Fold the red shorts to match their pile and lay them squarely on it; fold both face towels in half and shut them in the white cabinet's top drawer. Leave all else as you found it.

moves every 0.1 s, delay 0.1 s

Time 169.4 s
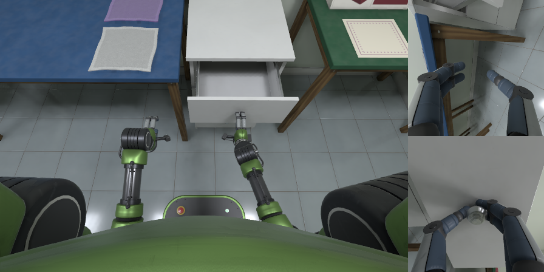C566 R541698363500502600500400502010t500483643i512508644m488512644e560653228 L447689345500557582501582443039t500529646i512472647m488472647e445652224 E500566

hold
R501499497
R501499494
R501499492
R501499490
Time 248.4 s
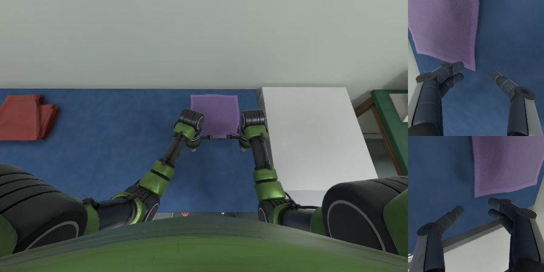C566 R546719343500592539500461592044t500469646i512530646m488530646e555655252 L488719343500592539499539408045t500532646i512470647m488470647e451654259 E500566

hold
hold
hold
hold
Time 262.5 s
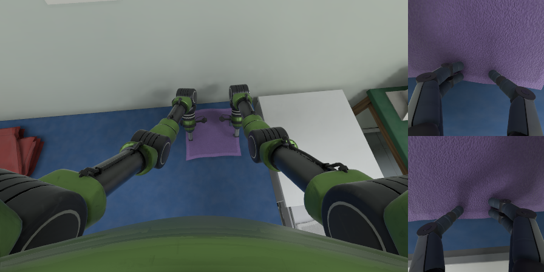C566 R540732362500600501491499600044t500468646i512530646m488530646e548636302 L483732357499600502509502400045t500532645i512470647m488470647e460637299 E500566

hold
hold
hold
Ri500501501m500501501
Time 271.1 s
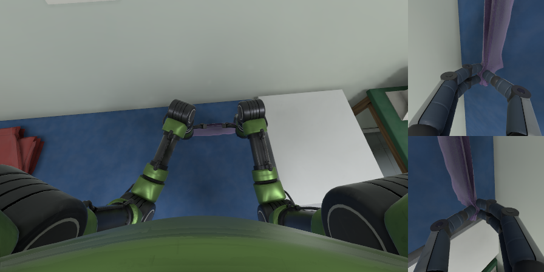C566 R538695351499581558499442581000t500491644i512508646m488508647e555655249 L481695350499581559501559419000t500520643i512503645m488503645e448654253 E500566

R497487484504502500500 L496487492504502501500
R498489486504502501500 L497490493504502501500
R498491488 L498491494
R499494492 L498494495502501500500
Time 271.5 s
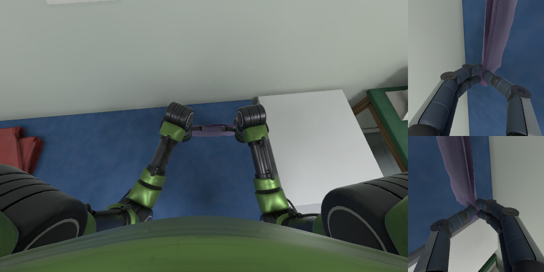C566 R538691346499579562502438579000t500492644i512508646m488508647e556655243 L480691348500578562499562422000t500520643i512503645m488503645e447655250 E500566

R499497495501500500500
hold
hold
hold
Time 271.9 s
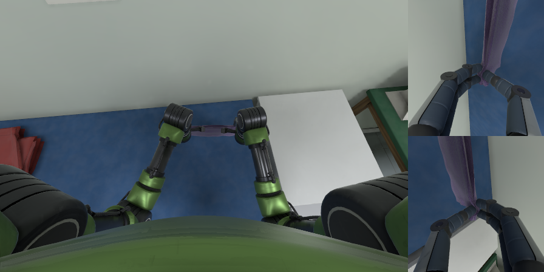C566 R537691345499578562502438578000t500492644i512508646m488508647e557655242 L480690347500578563499563422000t500520643i512503645m488503645e446655249 E500566

hold
hold
B497500500
B488499501
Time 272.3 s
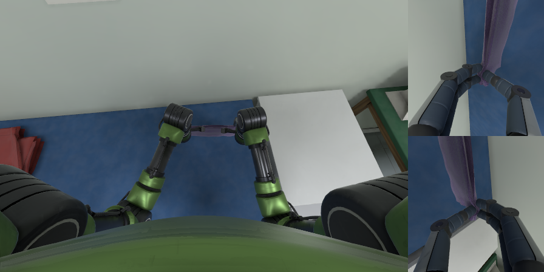C566 R537691345499578562502438578000t500492643i512508646m488508647e557655242 L480690347500578563499563422000t500520643i512503645m488503645e446655248 E500566

B476497502
B463495503
B452494504
B443493504
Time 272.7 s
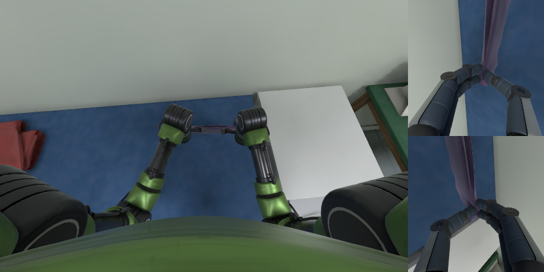C566 R538691344499578562502438578000t500492644i512508646m488508647e557654239 L480690346500578563499563422000t500520643i512503645m488503645e446655246 E500566

B438492504
B436491505
B437492505
B440492505
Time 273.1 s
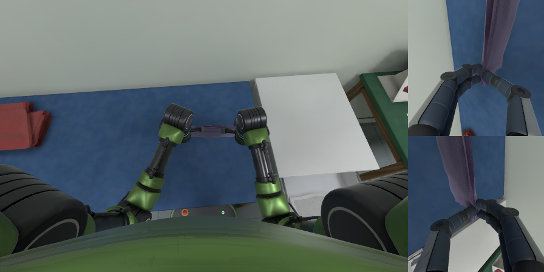C566 R537691346499578562502438578000t500492644i512508647m488508647e557655243 L480690348500578563499563422000t500520643i512503645m488503645e446655249 E500566

B446493504
B454494504
B464496503
B477497502
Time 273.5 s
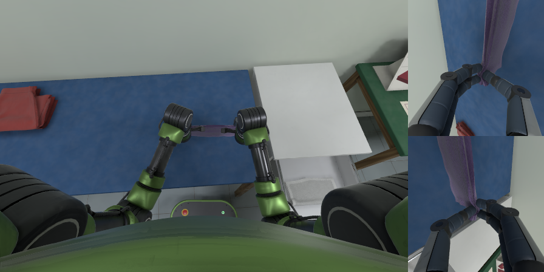C566 R537690346499578563502437578000t500492643i512508647m488508647e556655244 L480690348500577563499563423000t500520643i512503645m488503645e446655251 E500566

B490499501
B497497500
B497493500
B493486501
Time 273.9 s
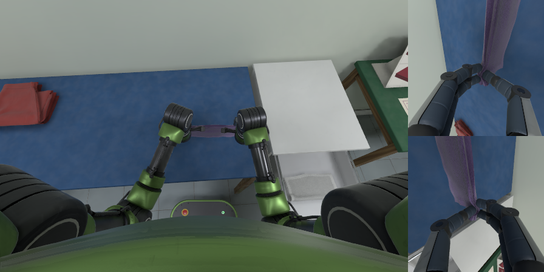C566 R538691346499578562502438578000t500492643i512508647m488508647e557655243 L480690348500578563499563422000t500520643i512503645m488503645e446655249 E500566

B489480501
L503497494 B485473502
R504498495 B483468502
B480463502
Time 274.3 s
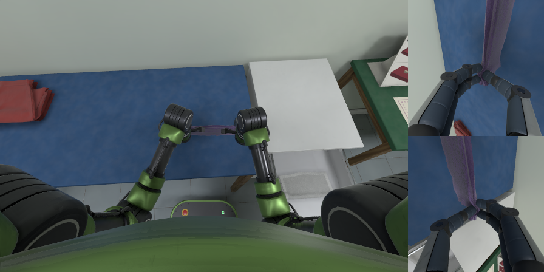C566 R538691345500578562502438578000t500492643i512508647m488508647e556655242 L481690347500578563499563422000t500520643i512503645m488503645e445655249 E500566

B478458502
B476453503
B474449504
B471446503
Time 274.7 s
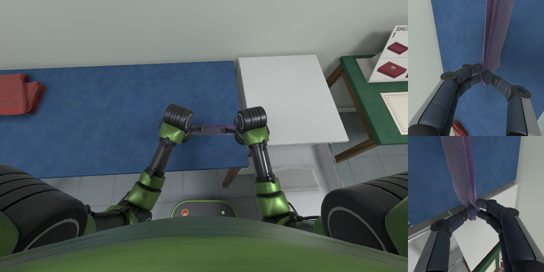C566 R538691345500578562502438578000t500492643i512508647m488508647e555655243 L481691347500578563499563422000t500520643i512503645m488503645e444655250 E500566

B469442503
B468439504
B467437504
B467436504
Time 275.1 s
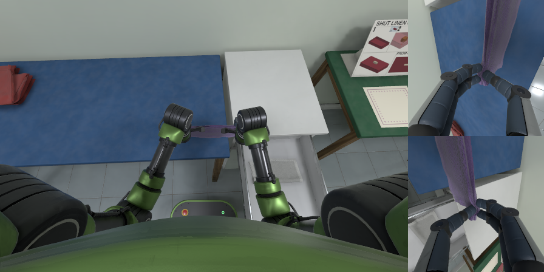C566 R538691345499578562502438578000t500492643i512508647m488508647e557655242 L480690347500578563499563422000t500520643i512503645m488503645e446655249 E500566

B466435504
B466434504
B465434504
B466435504
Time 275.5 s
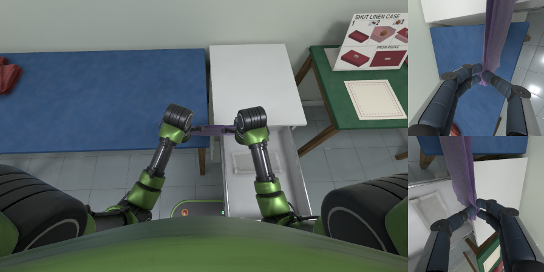C566 R538691345499578562502438578000t500492643i512508647m488508647e557655242 L480690347500578563499563422000t500520643i512503645m488503645e446655249 E500566

B466436504
B468438504
B469440504
B470443503
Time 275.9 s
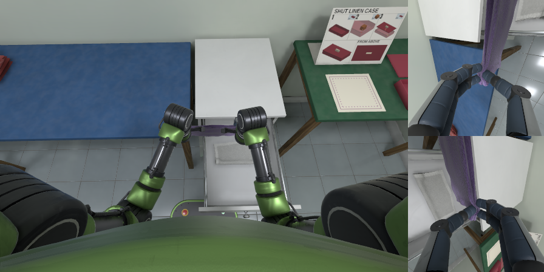C566 R537691346499578562502438578000t500492643i512508647m488507647e553655244 L480690348500578563499563422000t500520643i512503645m488503645e443655251 E500566

B472447503
B474451503
B477455503
B479460502
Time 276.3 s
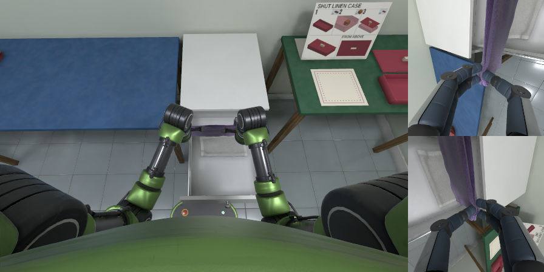C566 R537691346499578562502438578000t500492643i512508647m488507647e554655244 L480690348500578563499563422000t500520643i512503645m488503645e443655251 E500566

B482465502
B484470502
B487476502
B490482501
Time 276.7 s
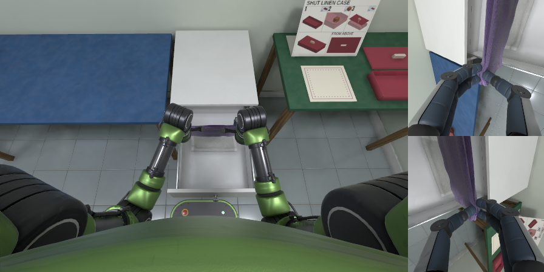C566 R537691346499578562502438578000t500492643i512508647m488507647e556655242 L480690348500578563499563422000t500520643i512503645m488503645e445655249 E500566

B494488501
hold
hold
hold
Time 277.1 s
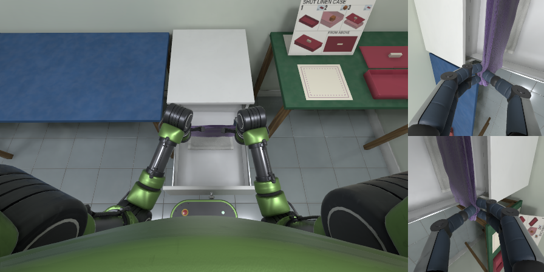C566 R537691346499578562502438578000t500492643i512508647m488507647e556655243 L480690348500578563499563422000t500520643i512503645m488503645e445655249 E500566

hold
hold
hold
hold
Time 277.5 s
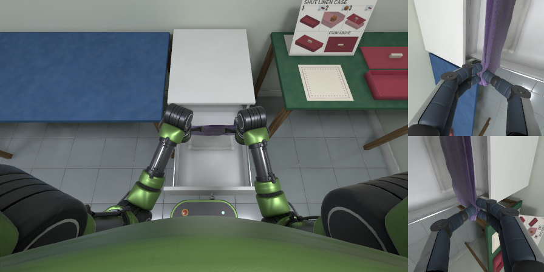C566 R538691345499578562502438578000t500492643i512508647m488507647e557655242 L480690347500578563499563422000t500520643i512503645m488503645e446655249 E500566

hold
hold
hold
hold
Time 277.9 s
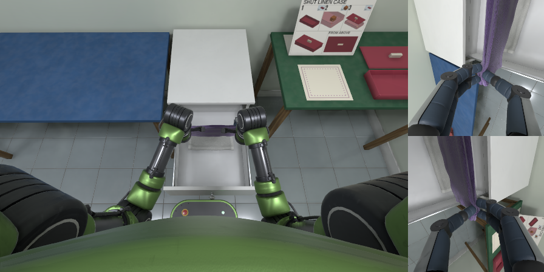C566 R538691345499578562502438578000t500492643i512508647m488507647e557655242 L480690347500578563499563422000t500520643i512503645m488503645e446655249 E500566

hold
hold
hold
hold
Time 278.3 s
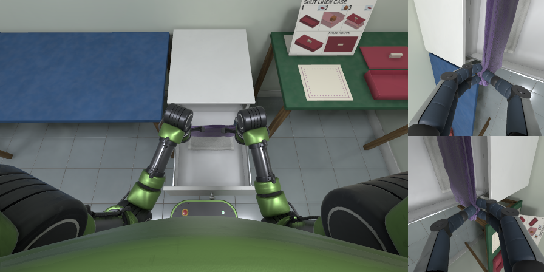C566 R537691345499578562502438578000t500492643i512508647m488507647e557655242 L480690347500578563499563422000t500520643i512503645m488503645e446655249 E500566

R500500499 L500500499
R500504499e500505500 L500505499e500505500
R500512499e500513500 L500512499e500513500
R500521499e500521500 L500521499e500521500
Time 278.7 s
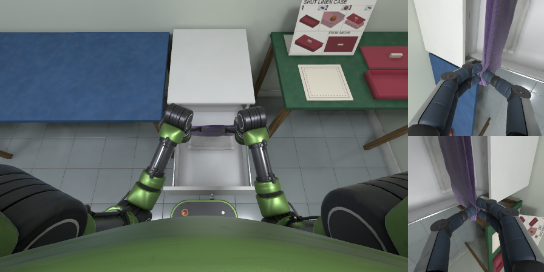C566 R538691345499578562502438578000t500492643i512508647m488507647e557654242 L480691347500578563499563422000t500520643i512503645m488503645e446654249 E500566

R500529499e500526499 L499528499e500526499
R500532499e500528499 L499532499e500528499
R500532499e500528499 L499532499e500528499
R500529499e500528500 L500530499e500528500
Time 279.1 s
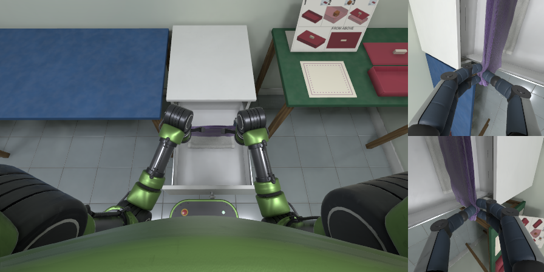C566 R537692345499578562502438578000t500492643i512508647m488507647e557655242 L480692347500578563499563422000t500520643i512503645m488503645e446655249 E500566

R500527499e500528500 L500527499e500528500
R500527499e500528500 L500527499e500528500
R500527499e500528500 L500526499e500528500
R500527499e500528500 L500527499e500528500
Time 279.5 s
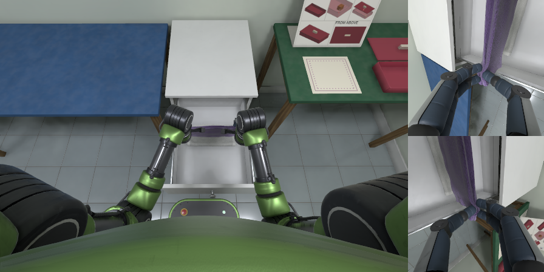C566 R537692345499578562502438578000t500492643i512508647m488507647e557655242 L480692347500578563499563422000t500520643i512503645m488503645e446655249 E500566

R500526499e500528500 L499526499e500528500
R500522499e500528501 L499522499e500528501
R500515499e500522502 L499515499e501522501
L500507499
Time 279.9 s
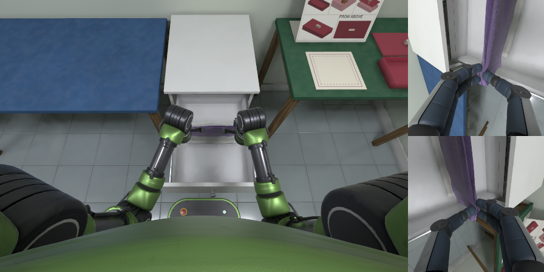C566 R537692345499578562502438578000t500492643i512508647m488507647e557653242 L480691347500578563499563422000t500520643i512503645m488503645e446654249 E500566

hold
hold
hold
hold
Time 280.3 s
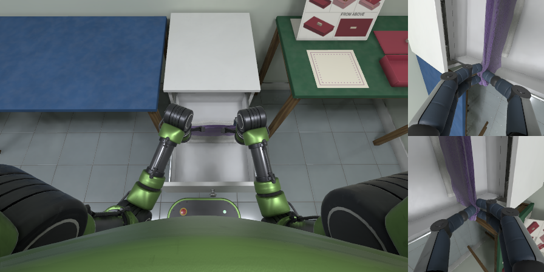C566 R537691345499578562502438578000t500492643i512508647m488507647e557655242 L480690347500578563499563422000t500520643i512503645m488503645e446655249 E500566

hold
L500501500
R501502500 L500503500
R501504501499500500500 L500505501499500500500
R501506501 L500506501
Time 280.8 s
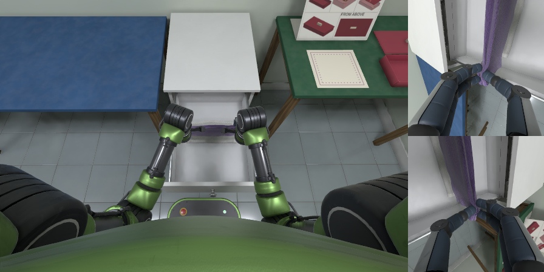C566 R537691346499578562502438578000t500492643i512508647m488507647e557655242 L480691348500578563499563422000t500520643i512503645m488503645e446655249 E500566

R501507501 L500506501
R501507501 L501507501499500500500
R501507501499500500500 L501507500
R501506501 L501507500499500500500
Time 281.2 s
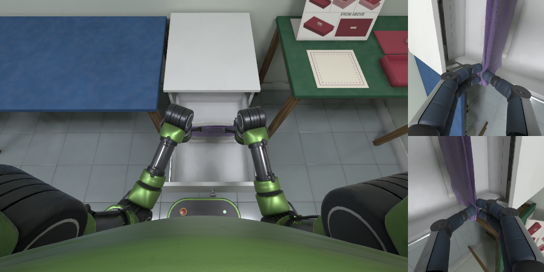C566 R538694346499579561502439579000t500492643i512508647m488507647e557655243 L481693348500579562499562421000t500520643i512503645m488503645e447655250 E500566

R501506501 L500507500499500500500
R501507500499500500500 L500507500
R501507500 L500507500499500500500
R501507500 L500507500
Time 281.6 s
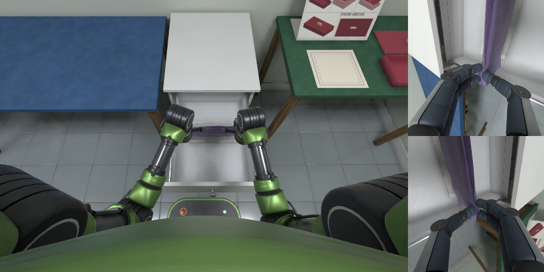C566 R538696347499580560502440580000t500492644i512508647m488507647e556655243 L481696348500579561499561421000t500520643i512503645m488503645e447655250 E500566

R501506500499500500500 L500507500499500500500
R501507500 L500507500
R501507500 L501507500499500500500
R501507500 L501507500
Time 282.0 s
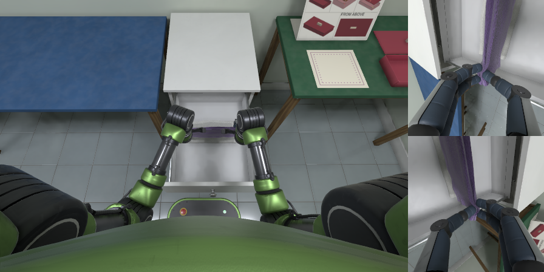C566 R538698347499580560502440580000t500492644i512508647m488507647e556655244 L481698349500580560499560420000t500520643i512503645m488503645e447655251 E500566

R501506500499500499500 L501507500499500500500
R501507500 L500507500499500500500
R501507500 L500507500
R500507499499500500500 L500507500499500501500
